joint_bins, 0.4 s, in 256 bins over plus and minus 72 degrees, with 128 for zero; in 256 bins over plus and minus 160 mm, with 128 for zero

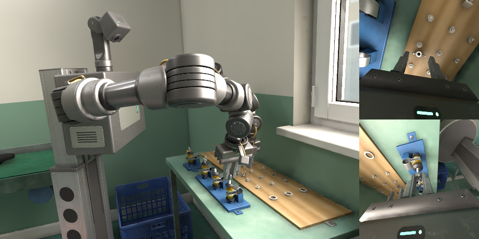R joints 99 25 -108 100 -57 20 51, 498 -101 108, -17 34 -93, -89 -45 0, 17. L joints 98 -1 -126 70 -70 24 107, 563 113 45, -12 16 -98, 80 60 0, 50. Torso joints 676. Base. Camera 481 -899 455, -17 97 -19, 98 16 -7

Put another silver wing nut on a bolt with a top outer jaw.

128 128 128 128 128 128 128 0 127 127 127 126 128 128 127 117 128 128 128 128
